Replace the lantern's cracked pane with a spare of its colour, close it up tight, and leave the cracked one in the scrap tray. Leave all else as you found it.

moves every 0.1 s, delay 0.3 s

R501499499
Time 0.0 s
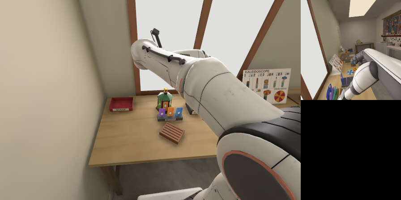C540 R556569392544565562590469468136t521485675i530648677m506649678r482650673l460647646e537534263

hold
Ri501500500m501500500r500485502l500497502
R500500500i503500500m502500500r501441491l502469509
Ri503500500m503500500r502416458l509424494
Rr503430425l510414454
Rr502469435l506446436
Rr501494470l501486452
Ri501500500r501500496l500501478
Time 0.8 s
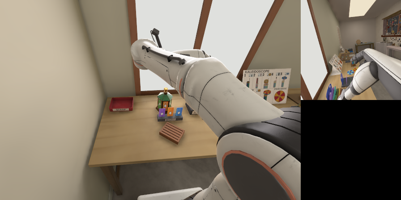C540 R556569392544565562590469468136t521485675i533648677m508649678r484562630l468569638e537534264

Rr501500497l501500494
R501497499r500501495l501500497
R501490499l501501498e500491499
R501482499e500482500
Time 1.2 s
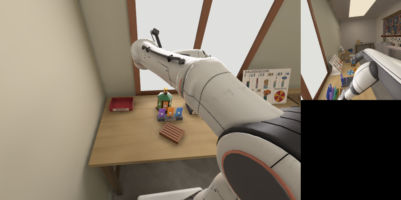C540 R556569392544565562590469468136t521484675i534648677m509649678r486556599l469554587e537534264

R501475499r500500499e500478500
R501475499l500500499e500480500
R500477500e500480500
R500479500e500479500
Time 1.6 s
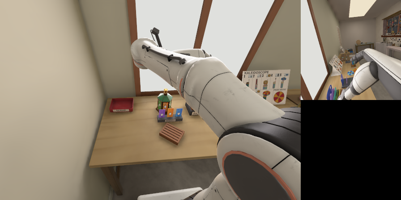C540 R556568392544565562590469468136t521484675i534648677m509649678r486557594l470555585e537534263

R501481500e500479500
R501484499e500479500
R501491499e500486500
hold
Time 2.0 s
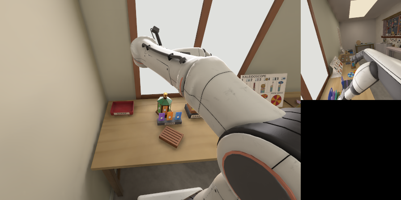C540 R556567392544565562590469468136t521484675i534648677m509649678r486557594l470555585e537534263

hold
hold
hold
hold
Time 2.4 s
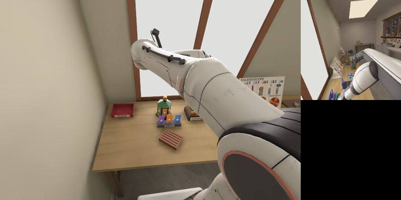C540 R556569392544565562590469468136t521484675i534648677m509649678r486557594l470555585e537534264

B507500500
B520500500
B536501500
B548501500
B553502500
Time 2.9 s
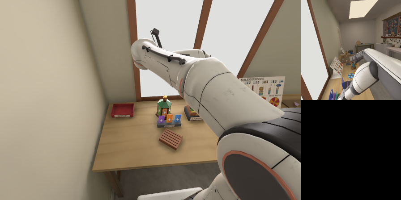C540 R556568392544565562590470468136t521484675i534648677m509649678r486557594l470555585e537534266

B551501500
B544501500
R501499498 B531501500
B516501500
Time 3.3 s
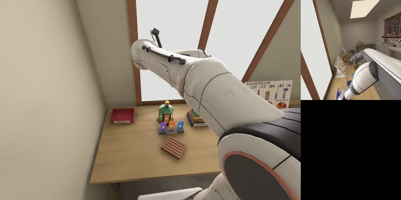C540 R556569392544565562590469468136t521484675i534648677m509649678r486557594l470555585e537534266

hold
hold
hold
hold
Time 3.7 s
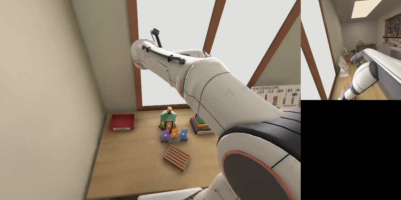C540 R556569391544565562590469468136t521484675i534648677m509649678r486557594l470555585e537534263

hold
hold
hold
R499506501498499501500t500504501i500493501m500496500
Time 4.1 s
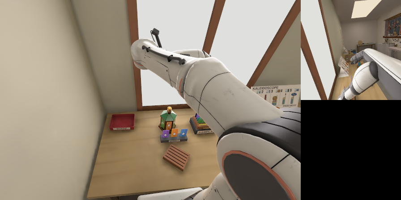C540 R556569392544565562590469468136t521484675i534648677m509649678r486557594l470555585e537534264

R497514504496498502500t500509501i500488501m500491500
R495524508493498504500t500511501i500486500m500488500
R492531510490497505500t500513500i500489500m500488500
R490539513488496506500t500512500i500488500m500488500
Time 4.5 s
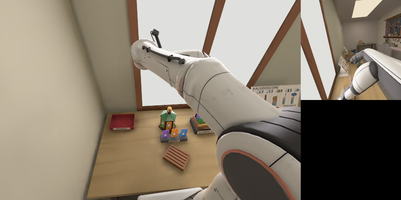C540 R555573393542568560591470471128t522491677i534638678m509643678r486557594l470555585e536534265

R489543514487495507500t500512500i500487500m500488500
R489547516485494508500t500513500i500488500m500488500
R488547516485494508500t500512500i500488500m500488500
R488548516485494508500t500511500i500488500m500488500
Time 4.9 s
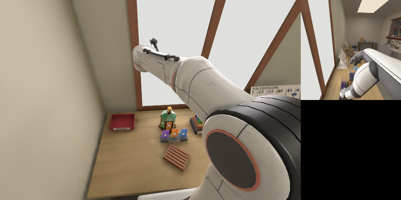C540 R550589398533580550594473480100t522505677i534624678m509629678r486557594l470555585e534535272

R488549516485494508500t500510500i500488500m500488500
R488548516486494509500t500510500i500495500m500488500
R489548516486494509500t500510500i500495500m500495500
R489547516486494508500t500502500m500495500
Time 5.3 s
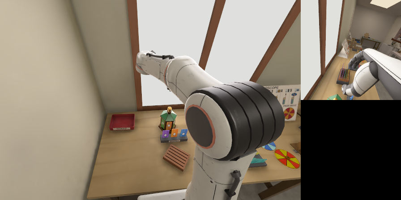C540 R543614405518594529598483495067t522521677i534607678m509611678r486557594l470555585e530537285

R489546515486494508500t500502500m500497500
R490539513489495507500m500499500
R492532511491496506500t500510499i499495499m500496499r500500498l501501498
R495523507494497504500t500501500i500499500m500499500r500500501l501500500
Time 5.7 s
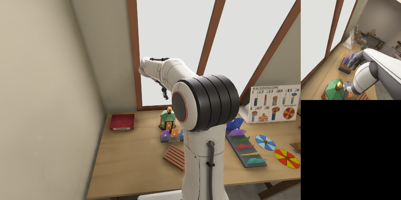C540 R538633410507599511600493504057t522526677i534604678m509605678r486557594l470555585e527543300

R497514504496498503500t500506499i500497499m500495499r500500499l501500499
R499505501t500498500i500503500m500501500r500500501l500500501
R500501500
Ri500503501
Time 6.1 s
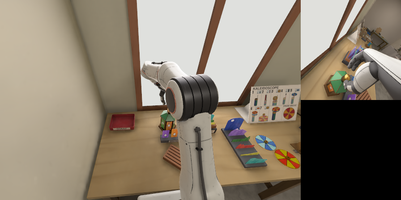C540 R535644413500600500600500509050t522531676i534601678m509603678r486557593l470555584e526548309

hold
hold
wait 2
R501498498
hold
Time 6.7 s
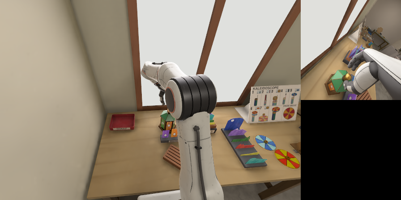C540 R535645413500600500600500509052t522530676i533604678m509604677r486557594l470556585e526548309

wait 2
R502502496t500502501i500497500m500498501
R503505493500501500500t500504501i500495500m500496501
R504509491t500505500i500494500m500496500
R504511492500501500500t500505500i500494500m500494500
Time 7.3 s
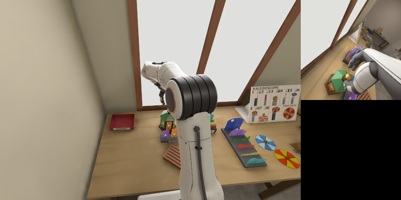C540 R535645413500600500600500509052t522530676i533603678m509603678r486557594l470556585e526548309

R503512494t500505500i500494500m500494500
R502512497i500494500
R501510498t500505500i500494500m500494500
R501506498t499505500i500494500m500494500
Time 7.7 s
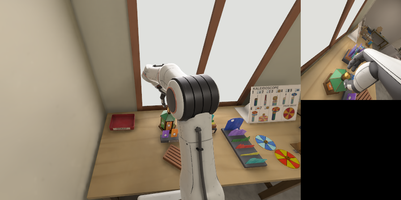C540 R536649410500600500600500507040t522535677i533596678m509598678r486557594l470556585e526548308

R500502499t499505500i500494500m500494500
Rt500505500i500499500m500494500
Rt500505500m500494500
Rt500501499i500497499m500499499
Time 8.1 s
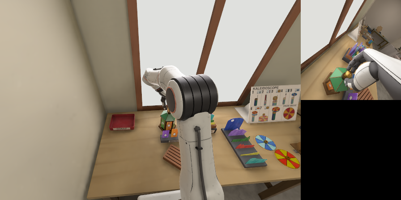C540 R537653410500600500600500507026t521542677i534589679m509589678r486557594l470556585e526548309

Rt501515495i499489497m500493496r500500498l501500498
Rt503529490i498483495m500487493r500500496l501500496
Rt504539485i496478493m499481492r500500496
Rm499482492r500500496l501501496
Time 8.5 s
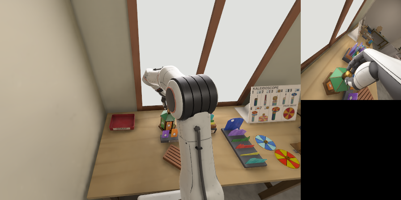C540 R537653410500600500600500507023t521544677i534589678m509587678r486557594l470556585e526548309

R501499499i496479492r500500496l501501496
R501501499500497500500t505537485r500501496
R501503499500494500500r500501496l500501497
R500504499500490500500r500501496l500501497
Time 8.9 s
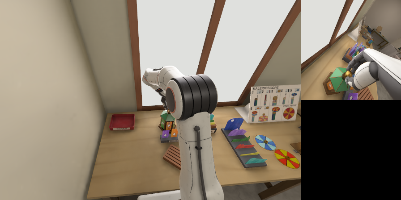C540 R537653410500600500600500507019t520546676i534587678m508586678r486557589l470556580e526548309

R501504499500487500500
R501504499500484500500t506537485r499501496l500501497
R501504499500482500500
R501504498500480500500
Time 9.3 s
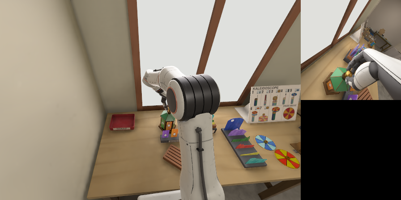C540 R537653410500600500598500521019t520546676i534587678m508586677r486558583l470558575e527546306

R501504498500478500500r500502499l500501499
R502504499500476500500
R502504499500473500500
R502504499500467500500r499502499
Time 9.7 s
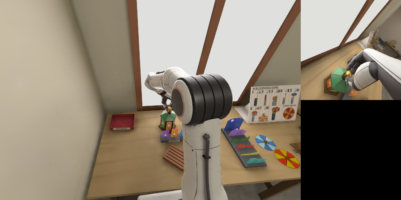C540 R537653410500600500589500545019t520546676i534587678m508586677r486558580l469559573e529542299

R502504498500463500500
R502504498500466501500
R502504498500472501500
R502504498500477500500
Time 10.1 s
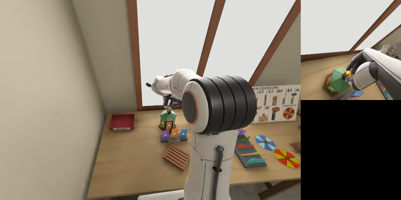C540 R537653410501600500555500583019t521546676i534587678m509586677r485561579l469560572e534538290

R502504498500481500500
R502504498500484501500
R502504498500485501500
R501504498500486500500
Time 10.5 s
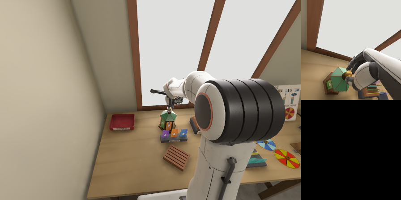C540 R537653409501600500522500598019t521546676i534587678m509586677r485561579l469560572e537537287

R501504498500486500500
R501504498500486501500
R502504498500486501500
R502504498500485500500
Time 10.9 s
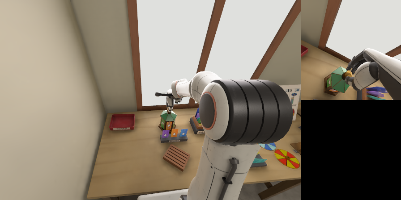C540 R537653409501600500501500600019t521546676i534587678m509586677r485561579l469560572e538537287

R501503499500482500500
R501503499499481500500
R502503499499478501500
R502503499500474501500
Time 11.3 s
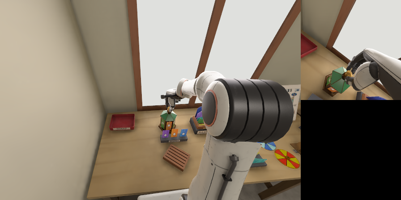C540 R537653409501600500481500598019t521546676i534587678m509586677r485561579l469560572e540538289

R502503499501469501500
R502503499500463500500
R502503500499458500500
R502503500499454501500
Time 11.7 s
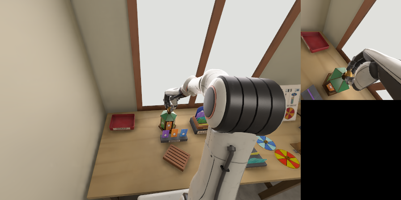C540 R537653409501600501442500582019t521546676i534587678m509586677r485561579l469560572e543540295

R502503499499452501500
R502503500499451500500
R502503500499454500500
R502503499499461500500
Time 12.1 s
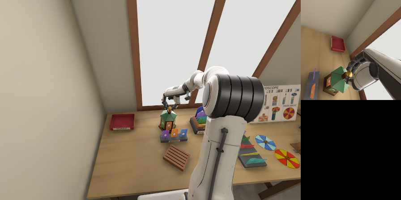C540 R537653410500600501404500527019t521546676i534588678m509586677r485561579l469560572e549550312

R502503499499472500500
R502503499499484500500
hold
R502503499499499499500t506536486i496477492
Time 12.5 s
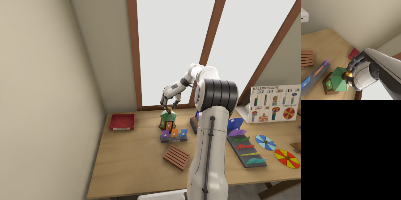C540 R537653410500600501403500474019t521546676i534588678m509586677r485561579l469560572e549562326

hold
hold
R502501498t503524492i497485495m500488495
R502500498500502500500t501506499i499496499m500497499
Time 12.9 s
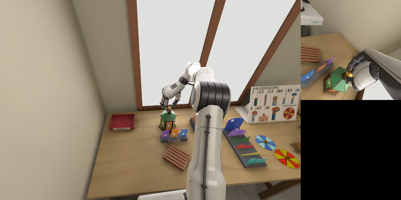C540 R537653410500600500406500466019t521547676i535588678m509586677r485561579l469560572e549564327

R502499498t500499500i500501500m500501500
R502498498500502500500t500499500i500502500m500501500
R502498498500504500500t500499500i500502500m500501500
R501498498500506500500t501498500i500502500m500502500
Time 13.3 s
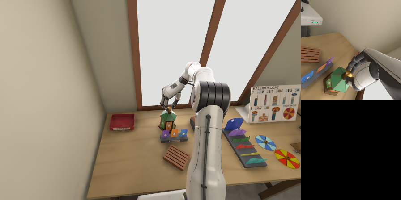C540 R537653410500600500405500468022t521545676i535589679m509587678r485561579l469560572e549563327

R501498498500514500500t501493499i499506499m500507499r500499502l500499502
R501499498500525500500t501492500i499507500m500510499r500500505l501497507
R501499498500536500500i499505500m500507500r500498505l501498505
R501499498501545500500r500497509l501498507
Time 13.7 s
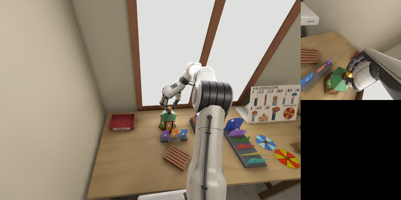C540 R537653410500600500402500479028t521542676i535592678m509591678r485561580l468559573e549560324

R501498497501548500500m500499500l501499506
R500498497501550500500r500501505l501499505
R500499498502546500500r500500503
R500499498502541500500r500500502l501500502
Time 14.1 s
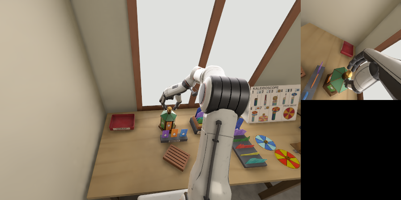C540 R537653409500600498412501548040t522536676i534597678m509598678r485557590l469556582e548548309

R500499497502535500500r500499502
R499499497502529499500
R500499498501525499500
R500499499500522499500
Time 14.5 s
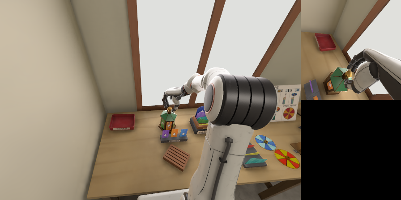C540 R537653409499600499449500586040t522535676i534597678m509597678r486558593l470556585e543540294

R500499499500519499500
R500499499501517499500
R500499498500515499500
R500499499500514499500
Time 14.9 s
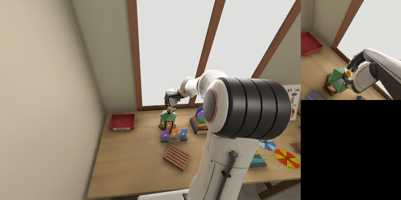C540 R537653409499600499481501598040t522535676i534597678m509597678r486558593l470556585e540538288

R500500499500514499500
R500500499500514499500
R500500499500515499500
R500499499500516499500
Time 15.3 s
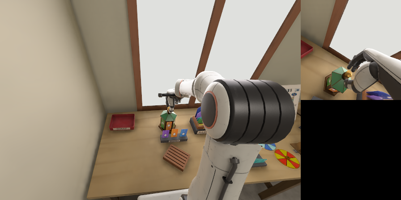C540 R537653409499600500503500600040t522535676i534597678m509597678r486558593l470556585e538537286

R500499499500516499500
R500499499500519499500
R500500499500524500500
R500500500500528500500
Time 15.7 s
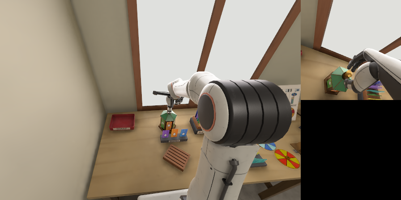C540 R537653409500600500527500596040t522535676i534597678m509597678r486558593l470556585e536537286

R500500500499534499500
R500500500499541499500
R499500500499545499500
R499501500499547499500
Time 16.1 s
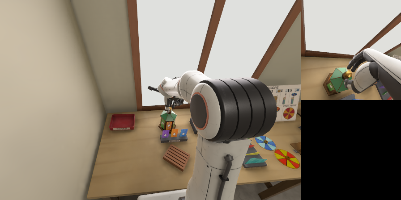C540 R537653409499600500564500577040t522535676i534597678m509597678r486558593l470556585e533539291

R499501499498547500500
R500501499498548500500
R500501499498549500500
R499502499498551501500
